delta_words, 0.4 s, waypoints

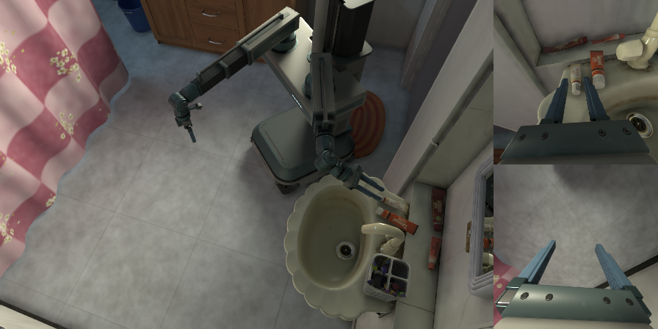R -394 1429 986, 0 100 0, 44 0 -90, 80. L 390 1285 571, 83 39 -40, -44 0 -90, 30. Camera 2167, -7 87 49, 100 8 0

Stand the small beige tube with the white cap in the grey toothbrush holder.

R right 0 tipaway 0 L right 5 down 23 near 2 tipaway 3 tipleft 6
